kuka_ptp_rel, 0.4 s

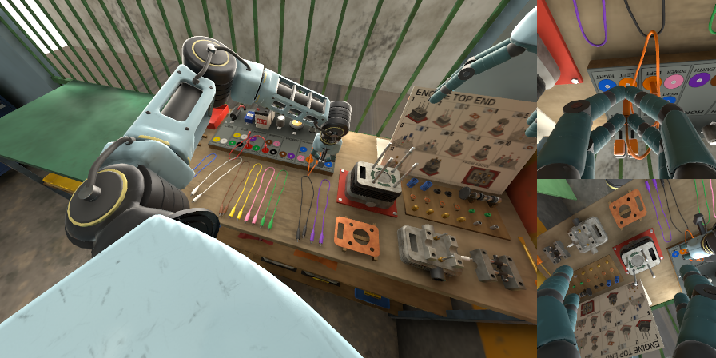R joints 126 -12 -126 23 -38 107 121, 548 -25 1228, 0 0 -100, 0 100 0, 112, tips 19 -66 131, 19 66 131, -19 66 131, -19 -66 131. L joints 103 38 -121 93 -104 62 170, 582 219 914, 35 13 -93, -34 94 1, 0, tips 19 4 132, 19 -7 132, -19 -9 131, -19 9 131. Torso joints 709. Base. Head 43 54. Camera 108 51 1399, 43 40 -81, 68 -74 0

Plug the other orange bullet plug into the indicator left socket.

R: PTP_REL {A1 0.01, A2 0.00, A3 0.00, A4 -0.16, A5 -0.01, A6 0.11, A7 -0.09}
L: PTP_REL {A1 -9.21, A2 1.11, A3 8.44, A4 -2.62, A5 -6.27, A6 3.03, A7 -1.41}
L: GRIP(0.6)
